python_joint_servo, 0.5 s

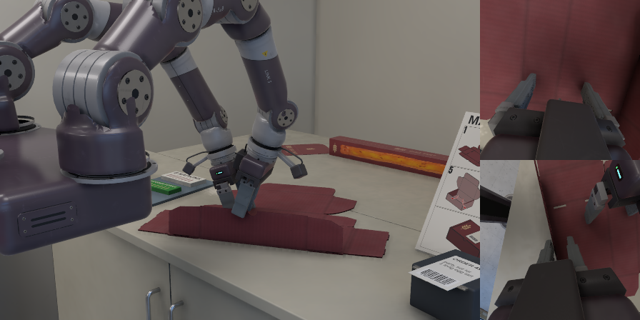R joints -15 52 17 81 35 38 -133, 467 0 75, -13 33 -94, 88 48 4, 29. L joints -3 55 31 62 38 26 -92, 556 104 18, 16 -28 -95, -87 -49 0, 92. Torso joints 879. Base. Camera -343 -918 486, 64 73 -25, 75 -66 -1
right.servo_j([-0.260, 0.909, 0.290, 1.413, 0.603, 0.667, -2.320])
right.gripper.move(0.029)
left.servo_j([-0.047, 0.968, 0.538, 1.088, 0.668, 0.457, -1.602])
left.gripper.move(0.092)
torso.move(0.879)
base.move(0.000, 0.000, 0.000)

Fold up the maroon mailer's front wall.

right.servo_j([-0.261, 1.067, 0.231, 1.234, 0.593, 0.747, -2.283])
right.gripper.move(0.028)
left.servo_j([-0.048, 0.999, 0.539, 1.065, 0.678, 0.454, -1.614])
left.gripper.move(0.094)
torso.move(0.878)
base.move(0.000, 0.000, -0.001)
